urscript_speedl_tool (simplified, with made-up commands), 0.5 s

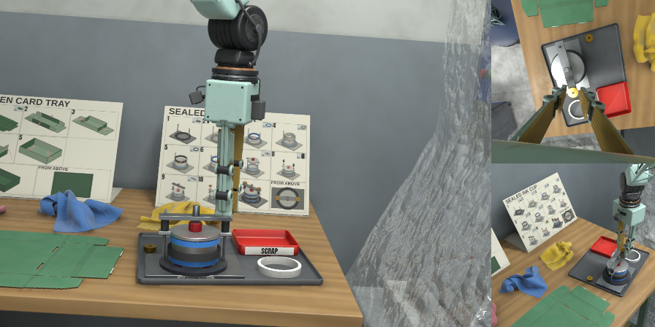R -15 306 1214, 0 100 0, 24 0 97, 36. Camera 451, 1 18 98, 100 -7 0

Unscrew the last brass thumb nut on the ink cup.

speedl(in_tool([0.000, 0.000, 0.000, -0.01, 0.01, 1.56]), a=5)
rq_move(203)
